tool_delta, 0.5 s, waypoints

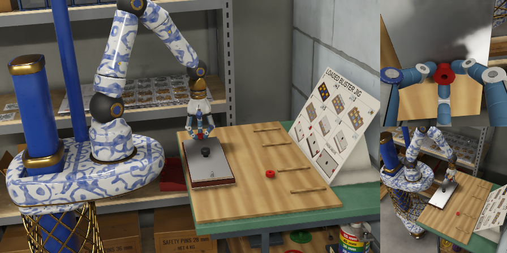R -6 698 1576, -1 100 0, -86 0 51, 23, tips 0 -19 145, 18 9 146, -16 10 145. Base. Camera 766, -3 39 92, 100 6 0

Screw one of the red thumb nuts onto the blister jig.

R500500498501500624485t500513494i481492490m516490491 B500500500
